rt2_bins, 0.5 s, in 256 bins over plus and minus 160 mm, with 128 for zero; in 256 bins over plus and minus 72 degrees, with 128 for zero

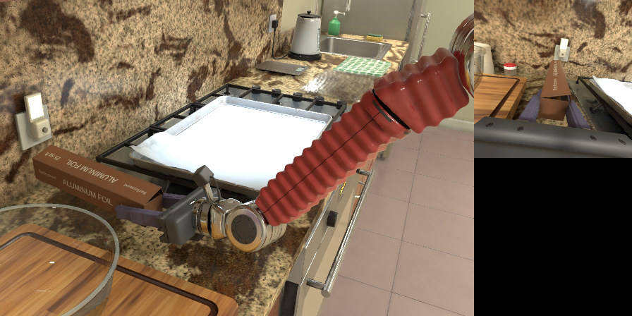R 598 504 68, 85 48 -23, 49 -87 0, 49. Camera -106 695 530, 77 -46 -44, -49 -87 5

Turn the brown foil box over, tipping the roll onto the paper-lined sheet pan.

0 135 92 179 126 129 124 163
